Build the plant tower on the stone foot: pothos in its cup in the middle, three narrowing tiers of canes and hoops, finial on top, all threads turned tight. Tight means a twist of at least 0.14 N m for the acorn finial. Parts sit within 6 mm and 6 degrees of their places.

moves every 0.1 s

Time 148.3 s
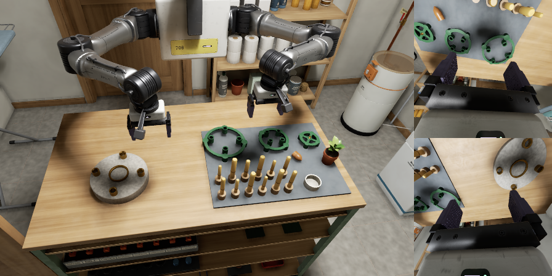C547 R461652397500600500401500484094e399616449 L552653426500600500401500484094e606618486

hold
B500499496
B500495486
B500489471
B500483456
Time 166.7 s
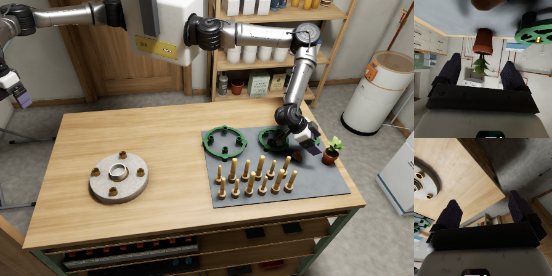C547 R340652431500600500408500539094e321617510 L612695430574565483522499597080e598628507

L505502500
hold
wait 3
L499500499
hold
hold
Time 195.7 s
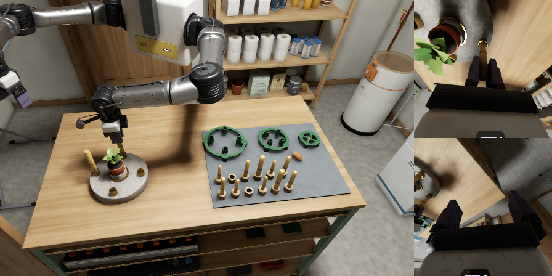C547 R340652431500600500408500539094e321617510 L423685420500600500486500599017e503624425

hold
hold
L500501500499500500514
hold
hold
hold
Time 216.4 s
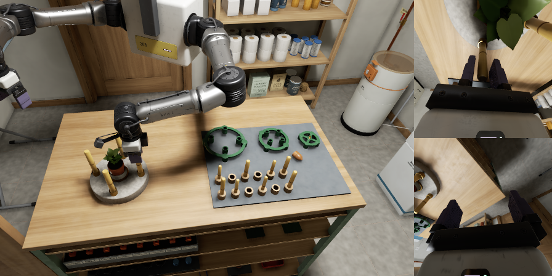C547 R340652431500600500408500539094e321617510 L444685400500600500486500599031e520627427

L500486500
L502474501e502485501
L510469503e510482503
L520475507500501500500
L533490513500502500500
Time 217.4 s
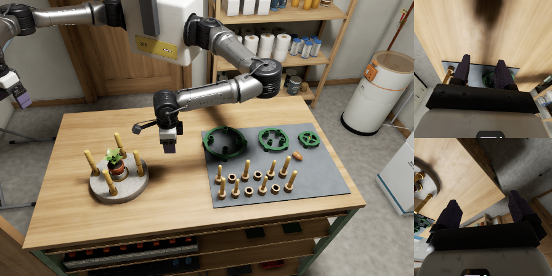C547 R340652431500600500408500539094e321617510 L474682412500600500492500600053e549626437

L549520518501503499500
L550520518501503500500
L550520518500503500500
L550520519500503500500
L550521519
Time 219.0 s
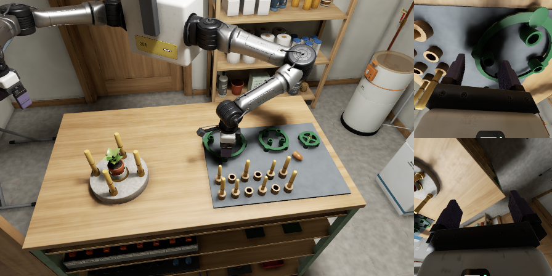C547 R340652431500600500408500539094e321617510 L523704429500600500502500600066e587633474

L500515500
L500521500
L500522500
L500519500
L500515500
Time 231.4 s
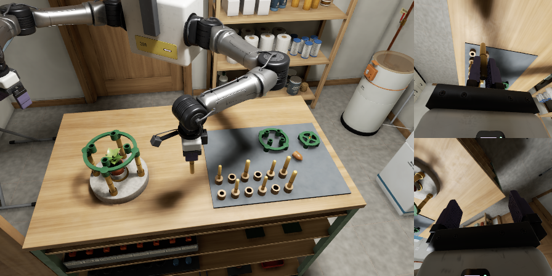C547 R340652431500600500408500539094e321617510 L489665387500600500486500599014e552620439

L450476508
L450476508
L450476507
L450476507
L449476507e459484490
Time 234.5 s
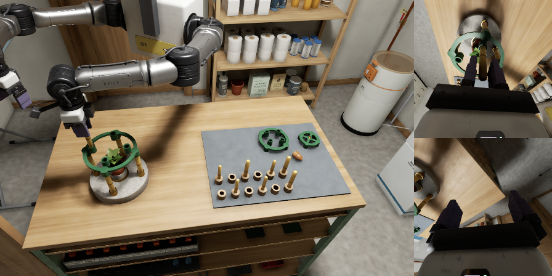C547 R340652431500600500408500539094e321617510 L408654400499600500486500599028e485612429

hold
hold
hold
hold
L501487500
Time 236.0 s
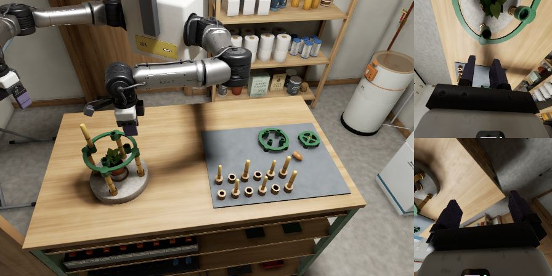C547 R340652431500600500408500539094e321617510 L448653401500600500486500599031e522611429

L555519501e551510512
L554519501
L554518502
L554518502
L554519502
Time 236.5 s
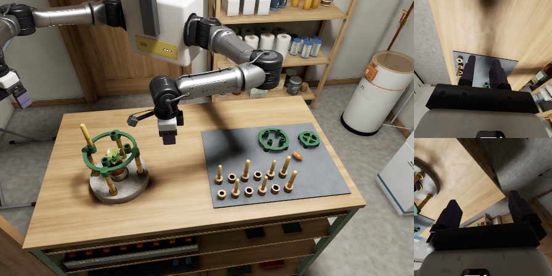C547 R340652431500600500408500539094e321617510 L476662401500600500486500599031e547618437

L554519501
L554519501e540509526
L555518501
L554518501
L555519502
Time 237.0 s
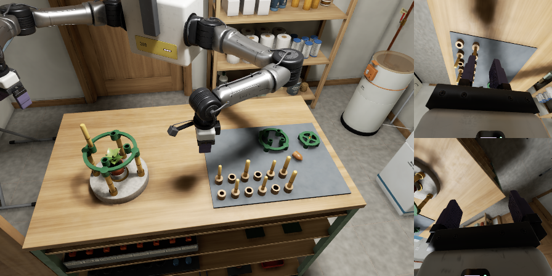C547 R340652431500600500408500539094e321617510 L504672402500600500486500599031e568624450

L554519502
L554518502
L554518501
L554518501
L551518501
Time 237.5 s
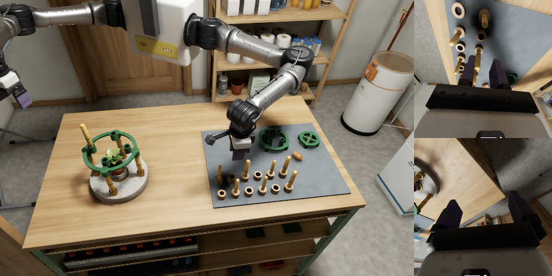C547 R340652431500600500408500539094e321617510 L532681403500600500486500599031e581629465

L537517501
L523516501
L510510500
hold
hold
hold
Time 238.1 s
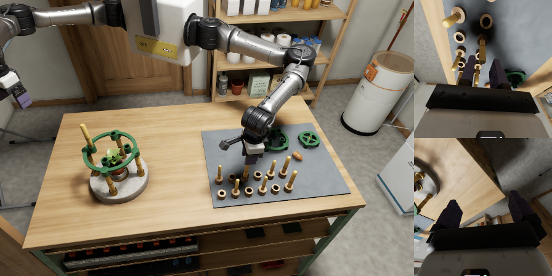C547 R340652431500600500408500539094e321617510 L541687403500600500486500599031e585631471

L499510500
L499520500
L500525500
L500522500
L500513500
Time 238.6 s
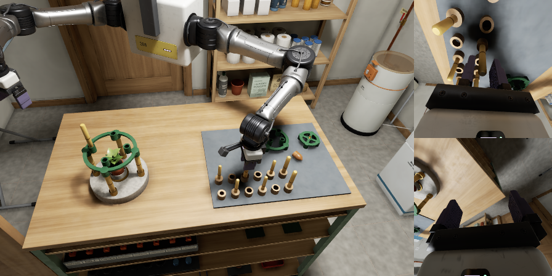C547 R340652431500600500408500539094e321617510 L541695403500600500486500599031e584632470

hold
hold
L500500500500500500469
hold
hold
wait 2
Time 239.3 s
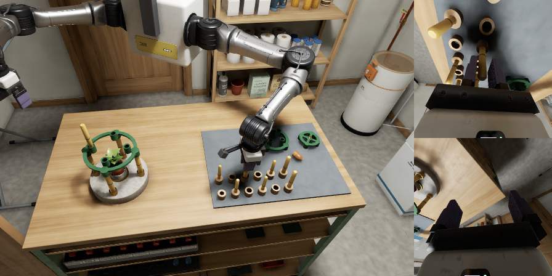C547 R340652431500600500408500539094e321617510 L541697403500600500486500599020e584632470

hold
hold
hold
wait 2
L500485500
L500470500
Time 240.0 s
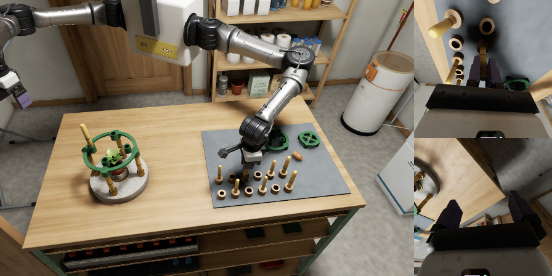C547 R340652431500600500408500539094e321617510 L540695403500600500486500599014e584632470

L497457500
L492453500
L478454502
L464458503e490489485
L455465504e485487479
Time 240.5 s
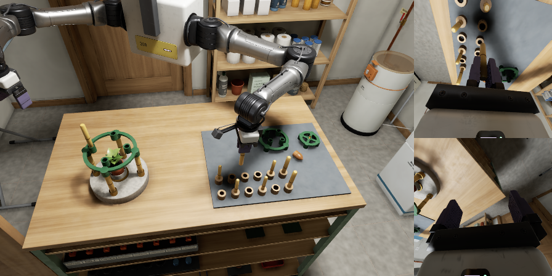C547 R340652431500600500408500539094e321617510 L533672404500600500485500599014e583629468

L450469504e482486476
L448476505e478487473
L445480506
L444485505
L442487505
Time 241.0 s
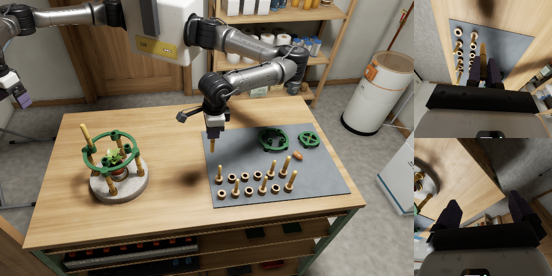C547 R340652431500600500408500539094e321617510 L505660406500600500485500599014e571622454

L443487505
L443487506
L443487506e461484474
L442486506e457483475
L443486505e456483478
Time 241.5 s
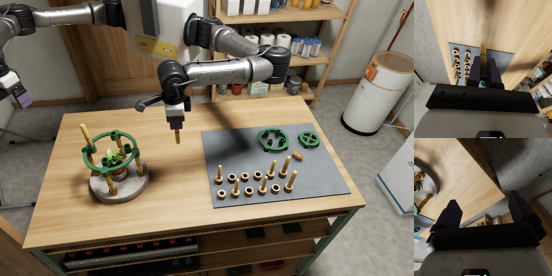C547 R340652431500600500408500539094e321617510 L476653409500600500485500599014e551615439

L443487505
L443487505
L443487505
L443487506
L443487506e448486492
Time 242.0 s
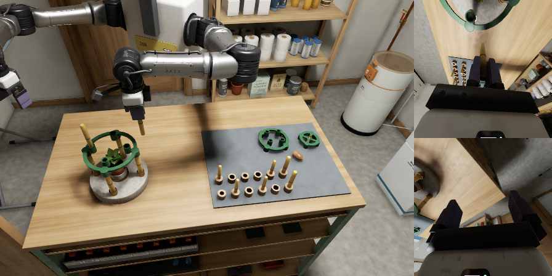C547 R340652431500600500408500539094e321617510 L447646412500600501485499599014e526609430

L443491506
L447497505
L460506504
L476511502
L490509500
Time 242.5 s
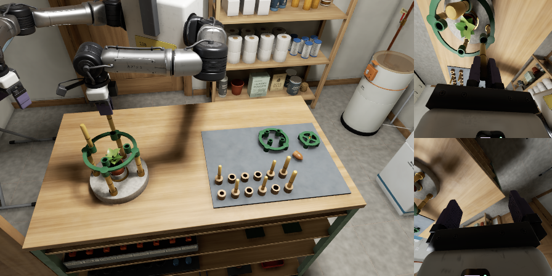C547 R340652431500600500408500539094e321617510 L423646414500600501486500599014e504607428

L497504500
hold
hold
L501507500
L501514501499500500500
L501518501
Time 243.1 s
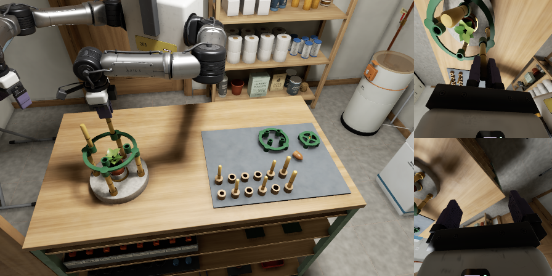C547 R340652431500600500408500539094e321617510 L423650414500600500485500599014e503609428

L500516500
L500511500
hold
hold
L500501500500500500514
hold
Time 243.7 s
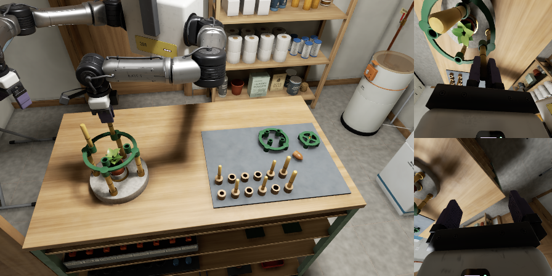C547 R340652431500600500408500539094e321617510 L423654415500600500486500599014e504611427

hold
hold
hold
hold
hold
hold
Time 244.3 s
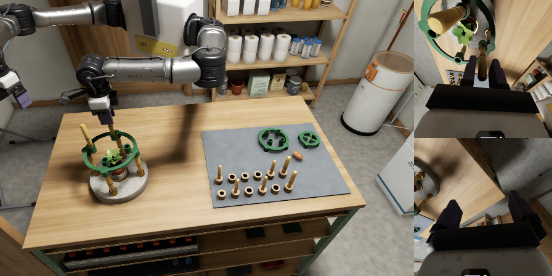C547 R340652431500600500408500539094e321617510 L423654415500600500486500599028e504611427

L500486500e499491502
L502473500e501483504
L511468499
L522475498
L537489498
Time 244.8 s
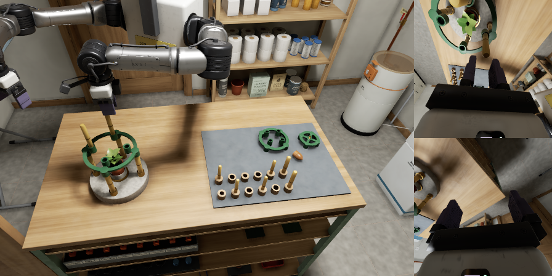C547 R340652431500600500408500539094e321617510 L429643414500600499486501599028e507605429

L548502499501500500503
L554512498e553508506
L555515498
L555516498
L555516498
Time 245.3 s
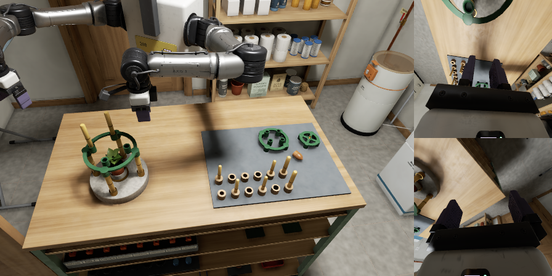C547 R340652431500600500408500539094e321617510 L456649413500600500486500599031e533610432

L555516498
L555516498e547512520
L555516498
L554516497
L554516498
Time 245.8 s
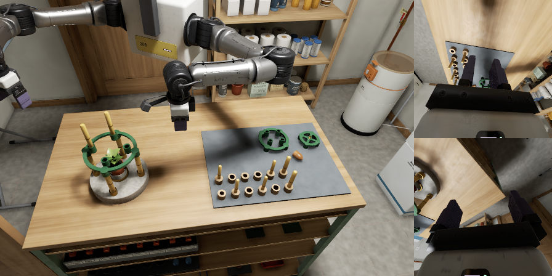C547 R340652431500600500408500539094e321617510 L485657412500600500486500599031e557617443

L555516498
L555516498
L555516497
L555516498
L554515498
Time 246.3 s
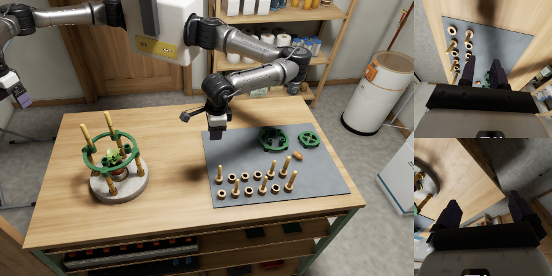C547 R340652431500600500408500539094e321617510 L513666411500600500486500599031e576625459

L554516498
L554516497
L555516498
L555515498
L555515498
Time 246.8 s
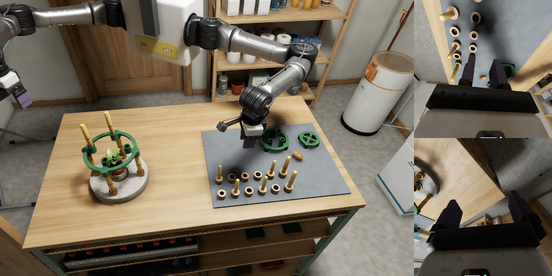C547 R340652431500600500408500539094e321617510 L541674410500600500486500599031e587630475

L555516497
L554516498
Re500500499 L555516498e508507520
L554515498
L550515497
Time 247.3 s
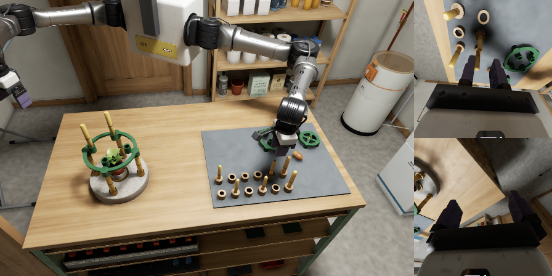C547 R340652431500600500408500539094e321617510 L569682408499600500486500599031e592633486

L538516499
L523515499
L510509500
hold
hold
hold
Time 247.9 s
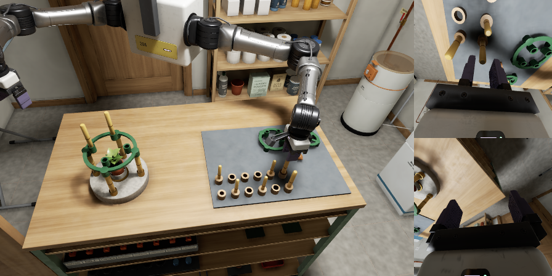C547 R340652431500600500408500539094e321617510 L578687408500600500486500599031e593634488

L499511500
L499521500
L500525500
L500521500
L500512500
